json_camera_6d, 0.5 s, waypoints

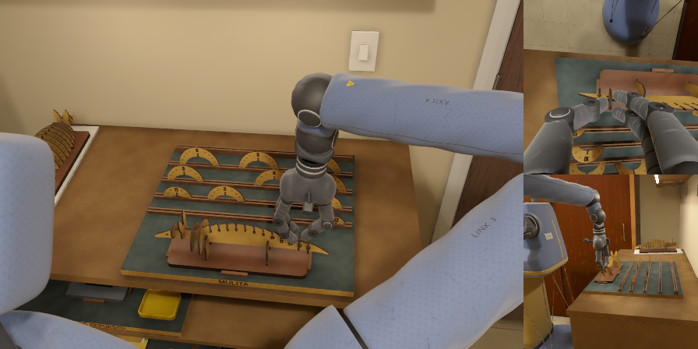R 84 125 1072, -7 76 64, -99 -15 7, 6, tips 0 -15 176, 15 13 178, -15 13 178. Base. Camera 905, -4 -76 -65
{"arm": {"position": [0.084, 0.125, 1.072], "rotation": [-0.148, 0.632, -0.761, -0.987, -0.145, 0.071], "gripper": 0.006, "thumb": [0.000, -0.015, 0.176], "index": [0.015, 0.013, 0.178], "middle": [-0.015, 0.013, 0.178]}, "base": [0.000, 0.000, 0.000]}

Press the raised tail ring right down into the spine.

{"arm": {"position": [0.082, 0.106, 1.055], "rotation": [-0.148, 0.632, -0.761, -0.987, -0.145, 0.072], "gripper": 0.010, "thumb": [0.000, -0.017, 0.176], "index": [0.015, 0.015, 0.178], "middle": [-0.015, 0.015, 0.178]}, "base": [0.000, 0.000, 0.000]}
